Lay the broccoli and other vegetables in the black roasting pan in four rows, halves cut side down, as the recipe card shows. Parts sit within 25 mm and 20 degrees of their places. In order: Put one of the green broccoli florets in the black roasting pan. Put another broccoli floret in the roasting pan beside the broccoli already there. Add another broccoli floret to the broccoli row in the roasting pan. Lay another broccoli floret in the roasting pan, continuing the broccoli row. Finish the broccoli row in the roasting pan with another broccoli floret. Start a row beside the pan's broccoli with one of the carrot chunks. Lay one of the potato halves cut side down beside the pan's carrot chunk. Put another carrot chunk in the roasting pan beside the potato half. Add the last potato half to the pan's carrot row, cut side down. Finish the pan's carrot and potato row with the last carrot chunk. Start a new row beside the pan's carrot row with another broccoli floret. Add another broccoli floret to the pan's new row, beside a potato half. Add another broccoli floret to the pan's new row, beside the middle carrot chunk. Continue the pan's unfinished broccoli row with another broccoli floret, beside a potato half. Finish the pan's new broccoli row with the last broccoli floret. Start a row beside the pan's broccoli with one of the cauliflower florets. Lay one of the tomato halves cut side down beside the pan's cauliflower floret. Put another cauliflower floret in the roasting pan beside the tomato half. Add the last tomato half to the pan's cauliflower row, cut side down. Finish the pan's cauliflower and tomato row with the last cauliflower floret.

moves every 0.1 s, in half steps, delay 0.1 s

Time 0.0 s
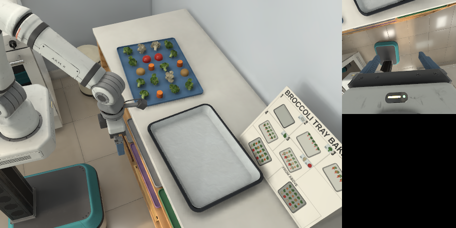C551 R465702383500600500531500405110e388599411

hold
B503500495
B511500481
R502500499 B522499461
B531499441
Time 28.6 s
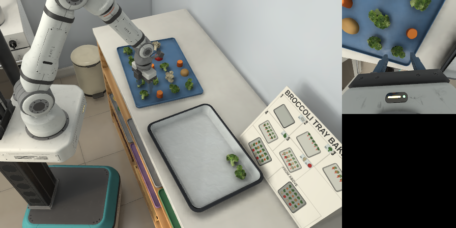C551 R479743480500600500570500429062e432610450

R494534500500504500500
R496540502
R498532501
R500528500
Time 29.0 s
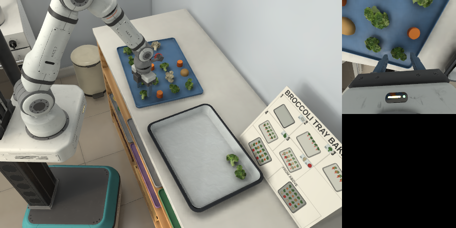C551 R478750480500600500569500428062e436613453

R500524500
R500522500
R500516500499502498480
R500510500
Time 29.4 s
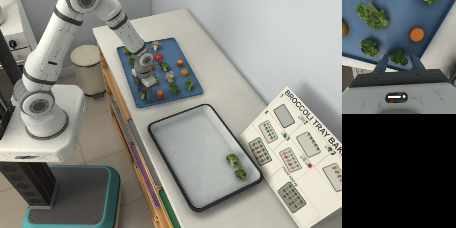C551 R478755480500600500569500428062e439616455

R498504501500500500500
R500502500
hold
hold
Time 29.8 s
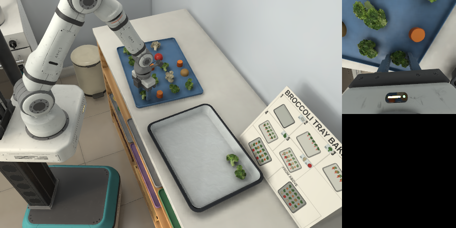C551 R478755480500600500569500427047e439616455

hold
hold
R500486500
R502466499
R504438494
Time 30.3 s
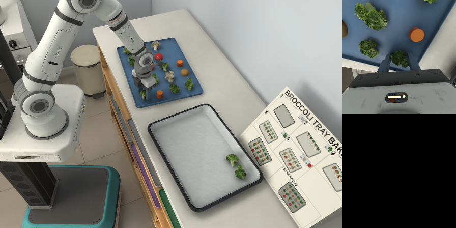C551 R478754480500600500569500427047e438615455

R516420487
R542426466500498500500
R567446447500496500500
R584468436500494500500
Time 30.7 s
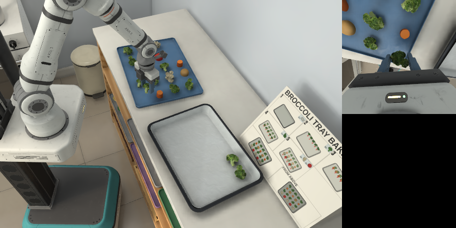C551 R484739475500600500569500428047e432609448

R587482432500492500500
R588492430500490500500
R590498429499490498500
R590500429499492498500
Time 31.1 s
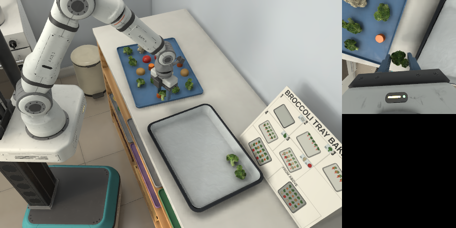C551 R505735459500600501574501433047e441612439

R589500432497492499500
R589500432499492498500
R589500432499490498500
R588500430499490498500
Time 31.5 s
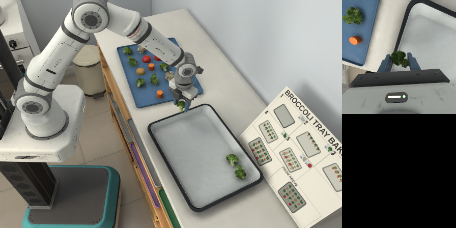C551 R522736446500600501578501437047e449617434

R588500430499492498500
R589502432500492500500
R589504432500490500500
R589508432499490498500
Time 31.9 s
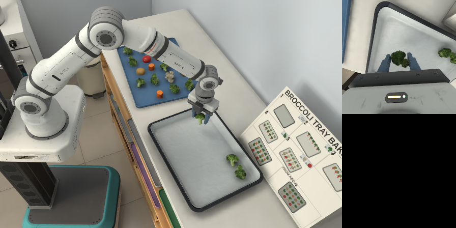C551 R543736429499600501582501443047e463630426

R585512433499492498500
R577518439499494498500
R564524450499494498500
R543522467
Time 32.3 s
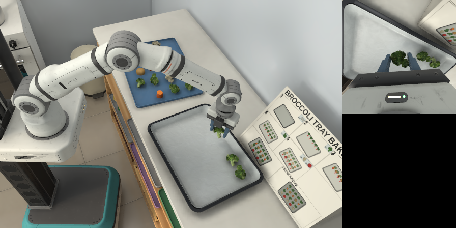C551 R558739417500600500585501447047e472641421

R523518482
R510508492
hold
hold
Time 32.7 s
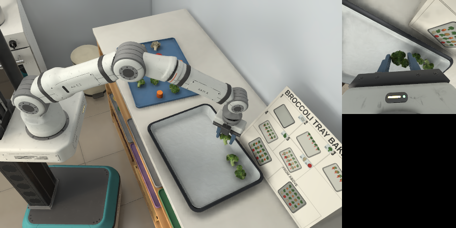C551 R563742413500600500586500448047e476649418

hold
hold
R499520503
R497542503
R499554503
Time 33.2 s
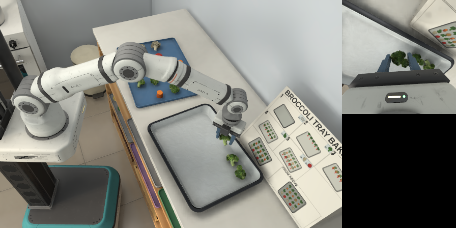C551 R563745414500600500586500448047e477649418

R501548502
R498536501
R498524501500500500510
R500512500500500500509
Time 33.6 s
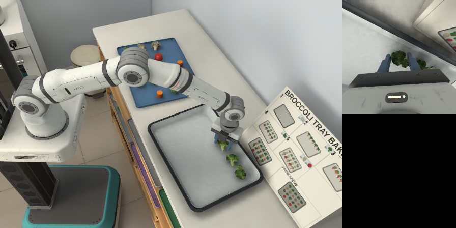C551 R563754414500600500586500448047e479654418

R500506500
hold
hold
hold
hold
